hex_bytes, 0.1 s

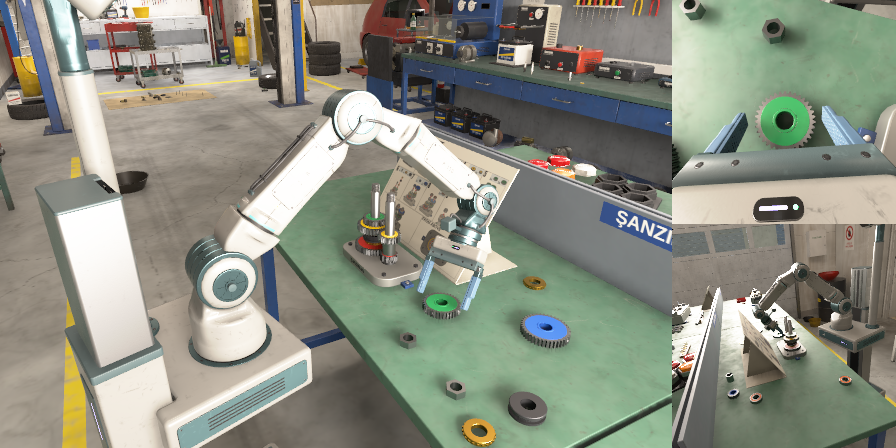R 221 610 910, -37 82 -43, -76 0 65, 97. Base. Camera 644, -1 43 90, 100 2 0

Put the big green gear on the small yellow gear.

7E17FE82B8008008001E8800800800
